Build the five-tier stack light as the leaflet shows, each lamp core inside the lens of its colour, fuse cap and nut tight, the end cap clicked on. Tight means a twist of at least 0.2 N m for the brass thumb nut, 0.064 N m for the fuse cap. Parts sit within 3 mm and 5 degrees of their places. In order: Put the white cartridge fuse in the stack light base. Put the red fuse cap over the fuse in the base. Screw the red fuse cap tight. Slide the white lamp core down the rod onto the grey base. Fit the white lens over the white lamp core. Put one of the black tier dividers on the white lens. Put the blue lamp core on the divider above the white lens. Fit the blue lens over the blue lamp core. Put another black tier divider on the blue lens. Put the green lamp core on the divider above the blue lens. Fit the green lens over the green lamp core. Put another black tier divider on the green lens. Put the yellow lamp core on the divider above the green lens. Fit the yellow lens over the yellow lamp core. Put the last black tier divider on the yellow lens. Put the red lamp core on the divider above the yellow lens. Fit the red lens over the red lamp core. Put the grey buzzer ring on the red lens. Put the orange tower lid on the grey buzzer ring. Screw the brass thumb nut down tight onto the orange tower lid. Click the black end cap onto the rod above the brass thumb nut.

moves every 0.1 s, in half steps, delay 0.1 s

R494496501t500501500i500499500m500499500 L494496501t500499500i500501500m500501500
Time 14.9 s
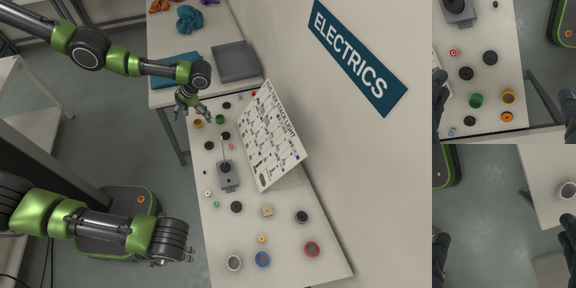C557 R443676274500600500600500492126t500425646i512574647m488574647e380590286 L454676404500600500400500508126t500575645i512426647m488426647e390590405

R497494483500492500500t500509500i500491500m500491500 L500494512502514498500t500491500i500509500m500509500
R499490455498478500500t500512500i500488500m500488500 L512488528505536497500t500488500i500512500m500512500
R502486434496458497500t500511500i500489500m500489500 L517484543507558495500t500489500i500511500m500511500
R504484426494438497500t500510499i500490499m500490499 L518482551509570493500t500489500i500511500m500511500
R500478433493424495500t500511500i500489500m500489500 L511478556509576493500t500489500i500511500m500511500
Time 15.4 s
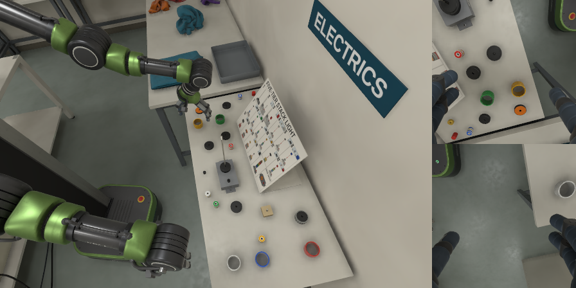C557 R444675265501600499599499513104t500438646i512560647m488560647e381589283 L457675410503600503407502536105t500562646i512439647m488439647e389591405

R491470444491418494500t500511500i500489500m500489500 L500468561509580491500t500489500i500511500m500511500
R476460458491418494500t500501500i500499500m500499500 L488458563510580489500i500504500m500504500
R467450468491418493500t500504500i500497500m500497500 L474450561508580489500t500497500i500502500m500502500
R459444479491418491500t500503500i500497500m500497500 L463442557506580489500t500498500i500503500m500503500
R452442484493416491500 L453436551506580489500t500496500i500504500m500504500
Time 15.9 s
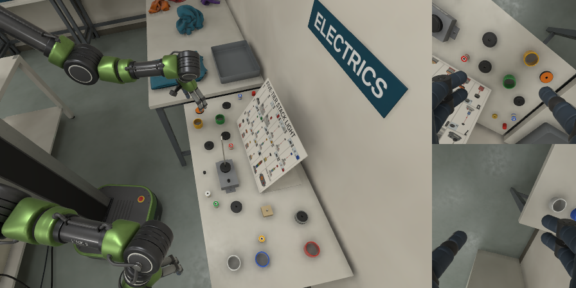C557 R442668256507600497577497564089t500446646i512552647m488552647e368602285 L456667421511599503438504579086t500552646i512448647m488448647e376604407

R447440490493416491500t500504500i500496500m500496500 L446432546504580486500i500504500m500504500
R441436491494418489500t500503500i500498500m500498500 L441428541502580486500i500502500m500502500
R434430494496418485500t500507500i500495500m500495500 L435426538502580488500t500493500i500505500m500505500
R426422492499418484500t500501500i500499500m500499500 L430424535500580488500t500498500i500501500m500501500
R418418491501420484500t500505500i500495500m500495500 L422422532498576488500t500495500i500504500m500504500
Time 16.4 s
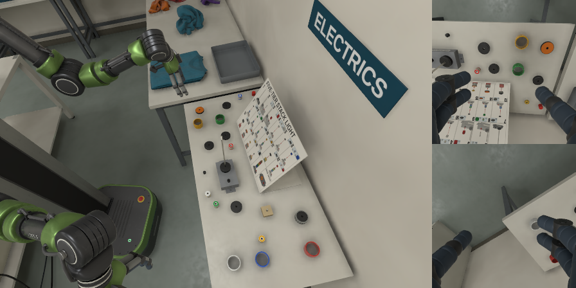C557 R430654253517599501525495597076t500453646i512547647m488547647e346618289 L445652431520598495494506600075t500546646i512453647m488453647e353619410

R413414488503428484500t500498500i500501500m500501500 L414422533498566489500t500503500i500499500m500499500
R415424485502444486500 L418430533497550491500
R424438480502466490500 L428448533499530496500
R446460483501482496500 L449468526
L473486516500506500500
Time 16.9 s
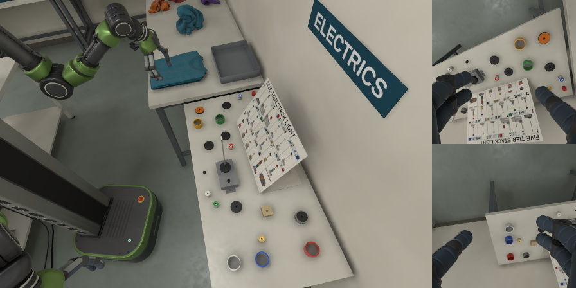C557 R412637250524596511481494598077t500452646i512547647m488547647e326624290 L427637438522596485534507594077t500547646i512453647m488453647e336624413

hold
hold
L498498500
hold
hold
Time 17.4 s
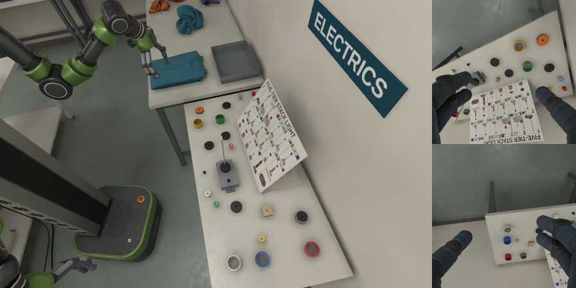C557 R412637249524596511480493598077t500452646i512547647m488547647e325624290 L427637439522596485536507593077t500547646i512453647m488453647e335625413

hold
R496498501 L496498499
R494498501 L496498499
hold
R496498499
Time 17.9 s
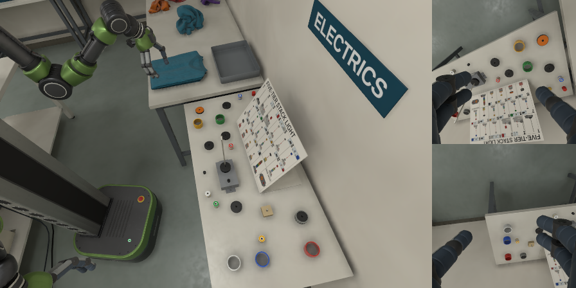C557 R411637250524596511480493598077t500452646i512547647m488547647e325625290 L426637439522596485535507593077t500547646i512453647m488453647e335625413

hold
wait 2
B504500501
B510500504
B517500506
B523501508
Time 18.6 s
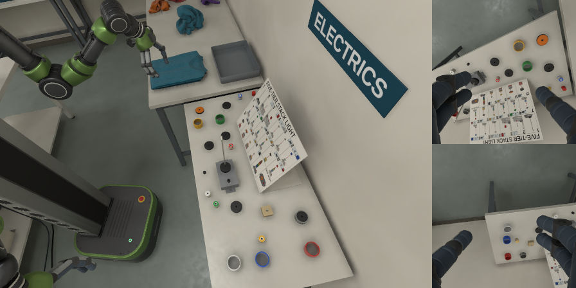C557 R414636250524596512479493598077t500452646i512547647m488547647e330624290 L427636440522596485535507594077t500547646i512453647m488453647e338625413

B529501510
B535501512
B540501514
B544502516
B547502518
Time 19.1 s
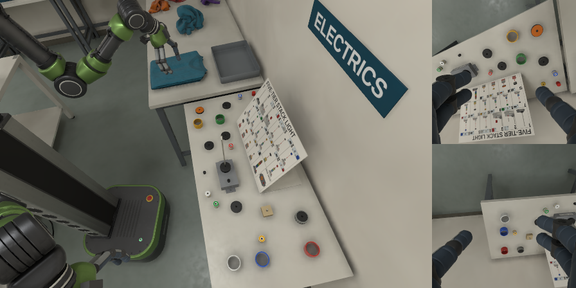C557 R437637255523596513475493597077t500452646i512547647m488547647e353625291 L443637445523596486531507595077t500547646i512453647m488453647e355625415

B551502519
B554502519
B556502519
B557502520
B557503521
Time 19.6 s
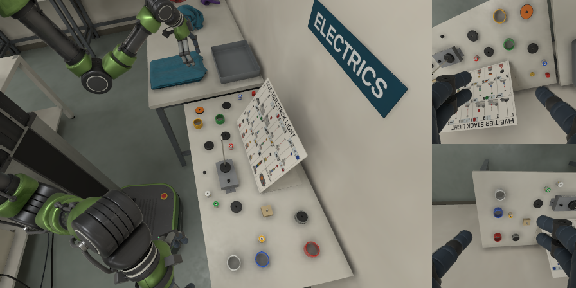C557 R470637264522596514469493595077t500452646i512547647m488547647e380625294 L463637454524596487524507597077t500547646i512453647m488453647e375625418

B557503521
L495498503 B555502520
B553502519
B550502518
B547501517
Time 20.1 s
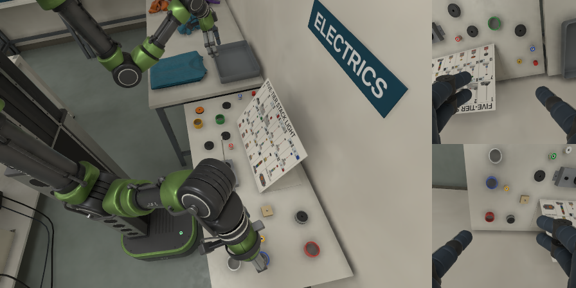C557 R510637279521596516461493592077t500452646i512547647m488547647e421625302 L487637468525596489516507598077t500548646i512453647m488453647e405625425

B543501515
B539501514
B534501512
B528501510
B521501508
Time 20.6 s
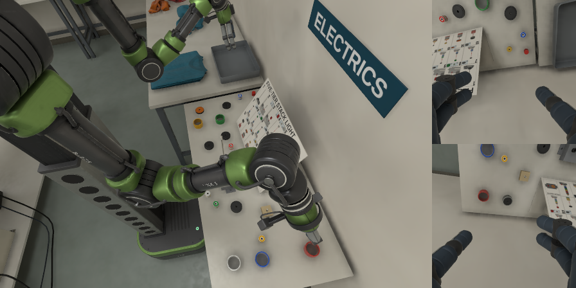C557 R534637289520596517456493590077t500452646i512547647m488547647e440625307 L502637477525596491511507599077t500548646i512453647m488453647e419625429

B515501505
B508500503
hold
hold
hold
